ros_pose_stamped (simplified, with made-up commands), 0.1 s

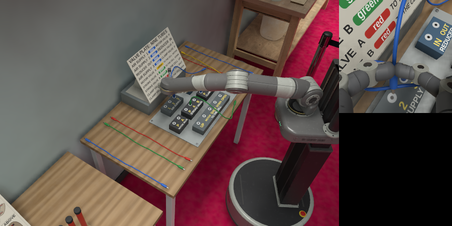R 746 -279 989, 0 -74 -68, -100 -1 0, 0, tips 0 -13 159, 30 94 176, 0 7 162, -30 99 175. Base. Camera 674 1179 2344, 4 -67 -74, -100 -6 0
pose: {position: {x: 0.7457, y: -0.2793, z: 0.9892}, orientation: {x: 0.650, y: -0.645, z: 0.284, w: 0.286}}
gripper: {position: 0.0000}
thumb: {thumb_x: 0.0000, thumb_y: -0.0125, thumb_z: 0.1593}
index: {index_x: 0.0303, index_y: 0.0944, index_z: 0.1763}
middle: {middle_x: 0.0000, middle_y: 0.0070, middle_z: 0.1619}
ring: {ring_x: -0.0303, ring_y: 0.0995, ring_z: 0.1748}
base: {forward: 0.0000, left: 0.0000, turn_left: 0.000}

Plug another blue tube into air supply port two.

pose: {position: {x: 0.7453, y: -0.2802, z: 0.9596}, orientation: {x: 0.644, y: -0.643, z: 0.293, w: 0.292}}
thumb: {thumb_x: 0.0000, thumb_y: 0.0060, thumb_z: 0.1462}
index: {index_x: 0.0303, index_y: 0.0946, index_z: 0.1762}
middle: {middle_x: 0.0000, middle_y: -0.0226, middle_z: 0.1384}
ring: {ring_x: -0.0303, ring_y: 0.0985, ring_z: 0.1754}
base: {forward: -0.0002, left: 0.0000, turn_left: 0.000}
